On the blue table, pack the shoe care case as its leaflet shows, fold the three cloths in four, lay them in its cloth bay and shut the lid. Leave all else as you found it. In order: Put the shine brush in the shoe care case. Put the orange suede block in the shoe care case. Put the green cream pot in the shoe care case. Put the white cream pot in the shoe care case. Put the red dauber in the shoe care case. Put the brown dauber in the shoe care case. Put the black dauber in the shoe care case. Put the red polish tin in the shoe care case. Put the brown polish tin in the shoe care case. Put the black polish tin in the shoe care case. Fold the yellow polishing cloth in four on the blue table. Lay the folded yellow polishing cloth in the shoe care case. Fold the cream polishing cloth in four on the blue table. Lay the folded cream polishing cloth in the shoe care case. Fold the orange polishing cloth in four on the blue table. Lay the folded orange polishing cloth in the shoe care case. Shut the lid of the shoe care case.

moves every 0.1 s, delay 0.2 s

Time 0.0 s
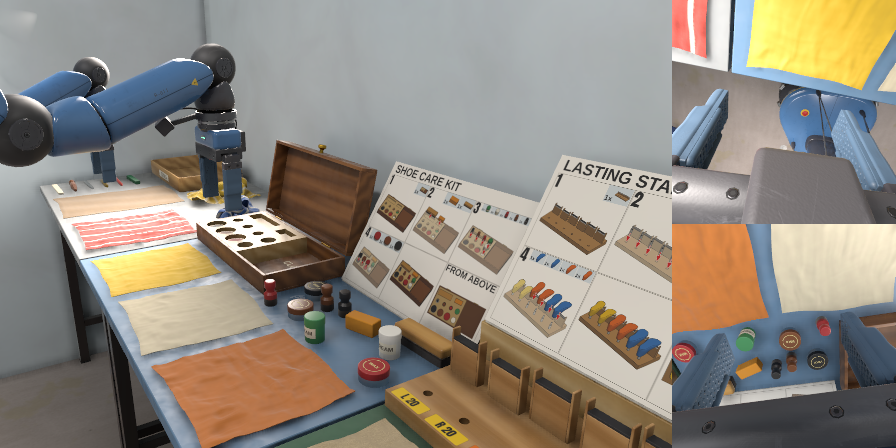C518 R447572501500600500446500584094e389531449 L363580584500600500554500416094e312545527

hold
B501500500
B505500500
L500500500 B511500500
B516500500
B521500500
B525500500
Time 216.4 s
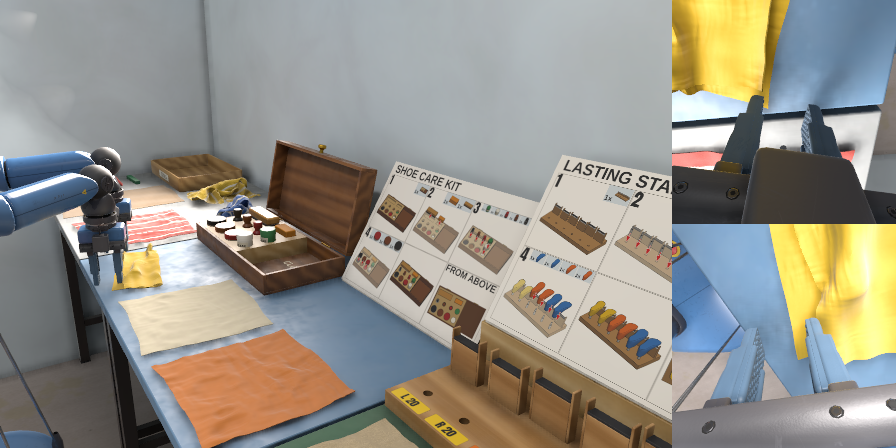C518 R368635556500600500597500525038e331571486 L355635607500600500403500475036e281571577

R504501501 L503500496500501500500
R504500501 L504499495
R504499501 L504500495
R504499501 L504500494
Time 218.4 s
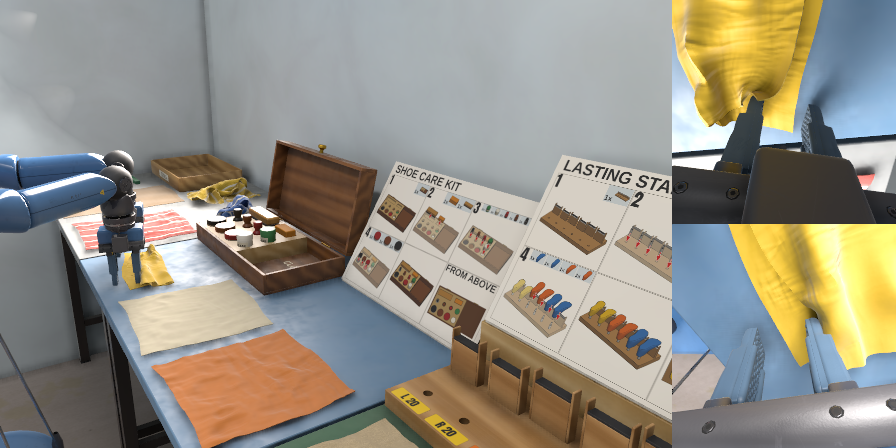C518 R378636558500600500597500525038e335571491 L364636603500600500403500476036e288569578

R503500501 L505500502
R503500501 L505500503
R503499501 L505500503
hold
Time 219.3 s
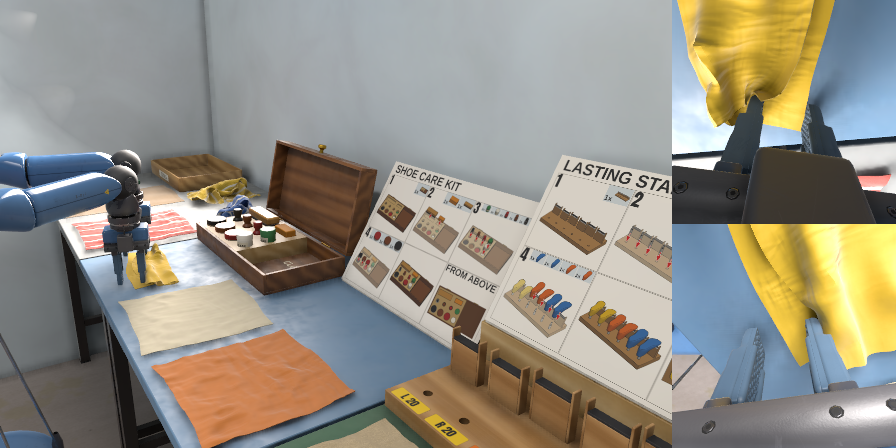C518 R381636559500600500597500525038e336571493 L368636604500600500403500476036e293568580

R501500500500496500488 L500499500500499500497
R503499501500494500500 L501499500
R504499501500493500493 L501500500500499500495
R503500501500492500500 L501500500
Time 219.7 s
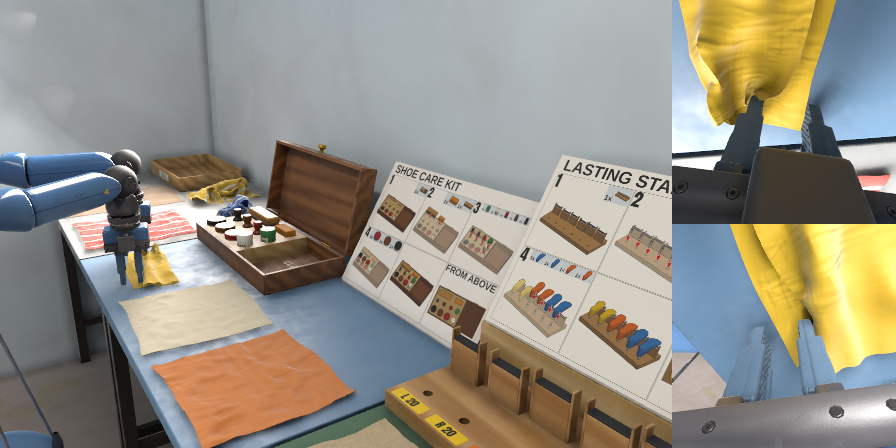C518 R381636559500600500596500529026e336571493 L368636605500600500403500475036e293568580

R503500501500492500496 L501499501500499500496
R503499501500493500500
R503499501500494500497
R502499501500495500500 L501500500500499499500
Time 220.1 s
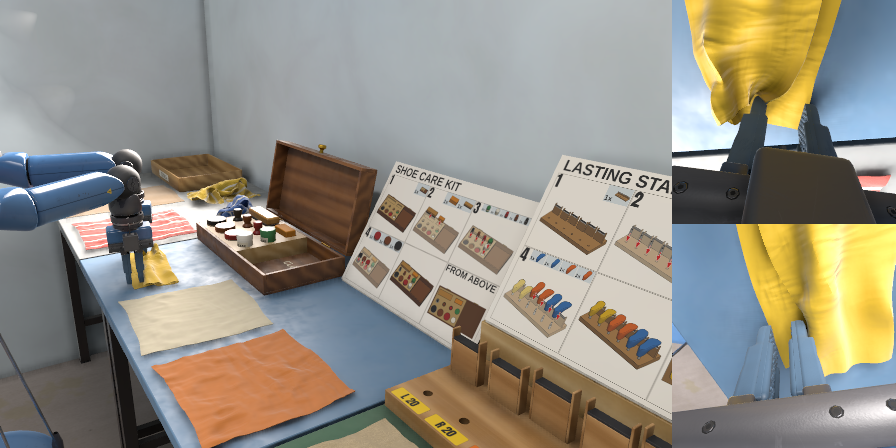C518 R382636560501600500592499540015e337570494 L369636605500600500404500474030e293568580

R502500501500496500500
hold
hold
R500499500
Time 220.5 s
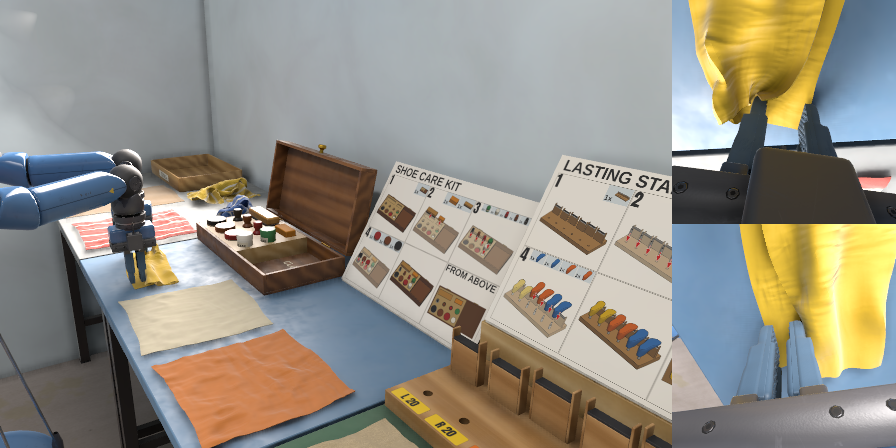C518 R384636560500600500589500546012e338570495 L369636605501600500404501473030e293568580

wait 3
R500501500
L500501500
R500501500 L500502500
R500501500 L500503500
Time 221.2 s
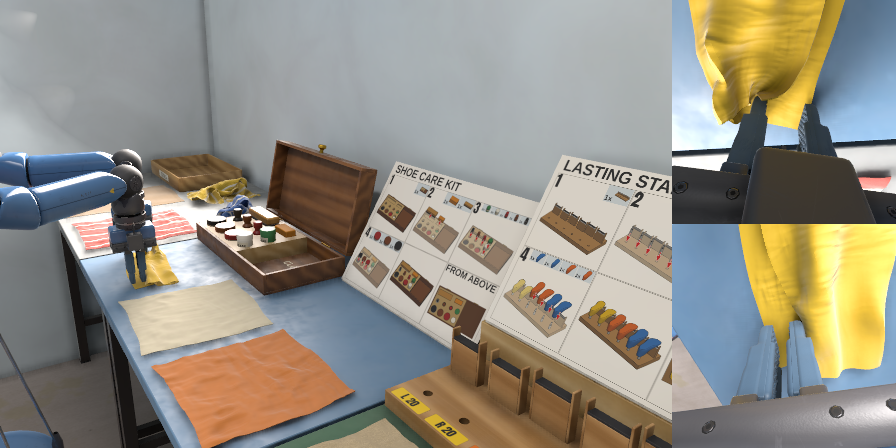C518 R384636560500600500589500546012e338570495 L369636605501600500404501473030e293568580

R500502500
R500501499500500500505 L500502500
R500501500 L500503500
R501502501500500500509 L500503500500500500503
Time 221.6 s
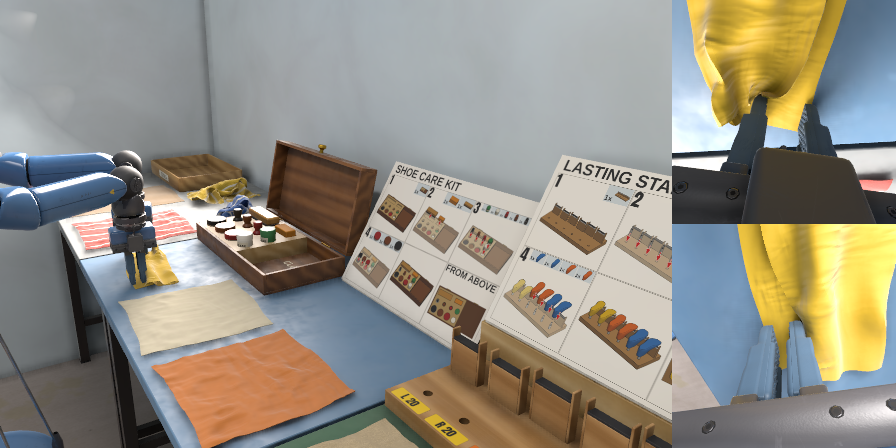C518 R384636560501600500589499546012e338570495 L369636605501600500404501473030e293568580

R502502502
R503502501500500500505 L501503500
R503502501
R503502501500500500505 L501503500500500501503
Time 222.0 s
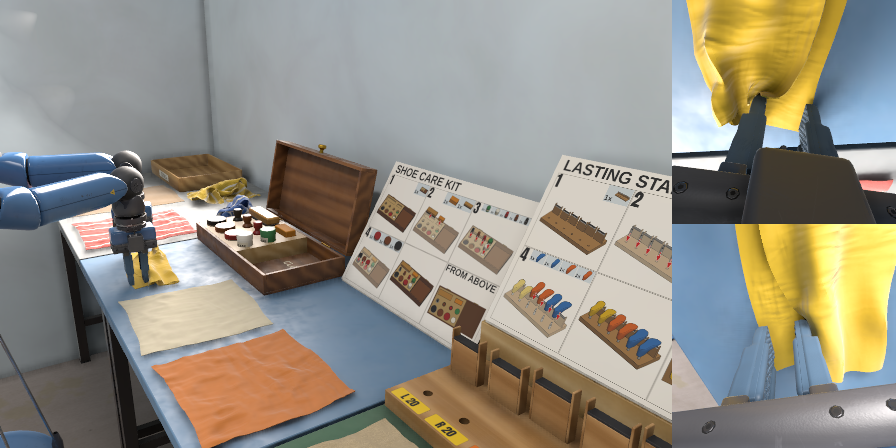C518 R384637560501600500589499546025e338570495 L369636605501600500404501473033e293568580

R503503502
R503503501500500500504 L501502500
R503503501
R503503501500499500505 L502503501499500500504
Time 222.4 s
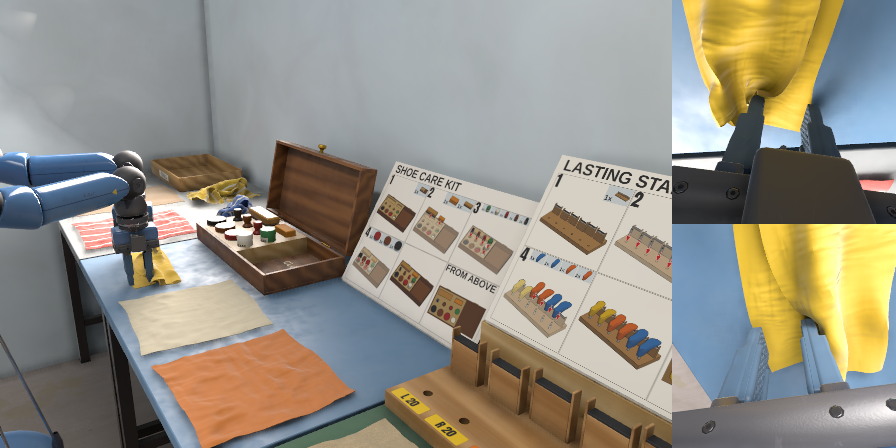C518 R385637561501600500589499546034e339570496 L369636605500600500404501473035e294568580

R503503501
R503503501500500500495 L501503501500500500497
hold
L500503500500500501496
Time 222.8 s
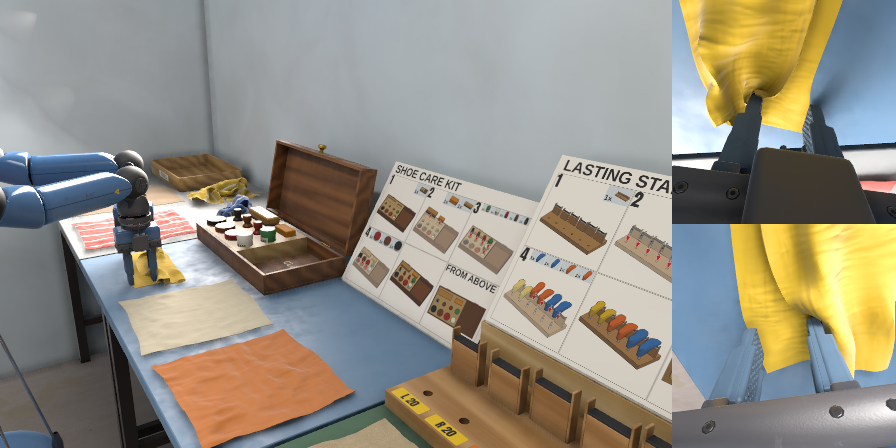C518 R386637561500600500589500547040e340570497 L370636605501600500404501473038e294568581

R501502500
R501502500500500499496 L500503500500500501497
hold
R500503500 L499504500
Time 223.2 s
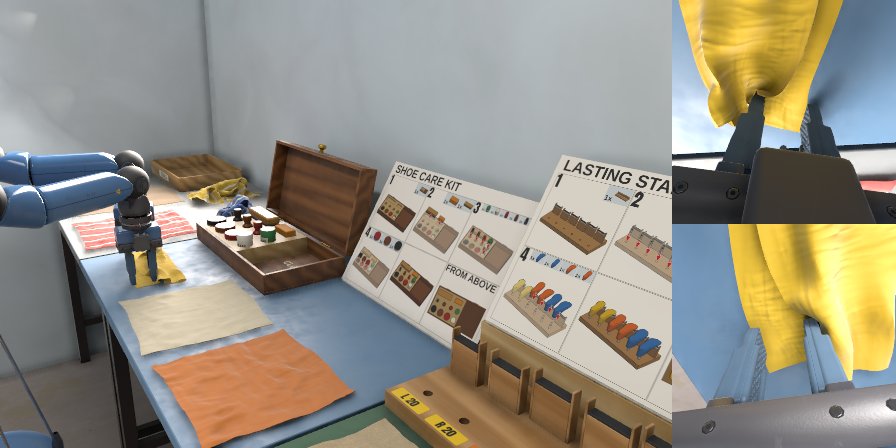C518 R386637561500600500589500546031e340570497 L370636605501600500404501473032e295568581

hold
hold
L499503500
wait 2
L499504500
